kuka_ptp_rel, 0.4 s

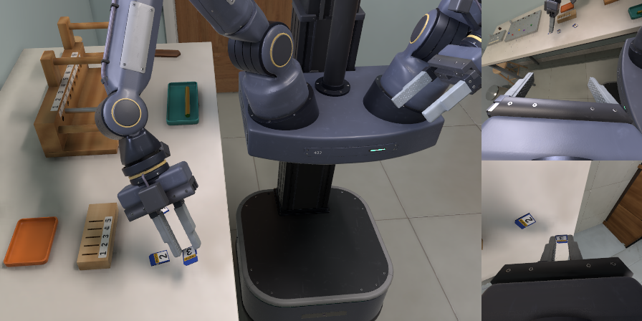R joints 47 21 15 104 27 36 -58, 478 -372 860, 50 37 -78, -9 92 38, 23. L joints -19 -3 -3 130 46 36 57, 340 20 1008, 25 -76 -59, -91 1 -41, 110. Torso joints 429. Camera 938 -331 1437, -75 8 -66, 9 100 1

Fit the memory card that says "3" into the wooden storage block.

R: PTP_REL {A1 2.79, A2 -2.66, A3 -2.57, A4 1.16, A5 10.15, A6 2.12, A7 14.71}
R: GRIP(13.0)
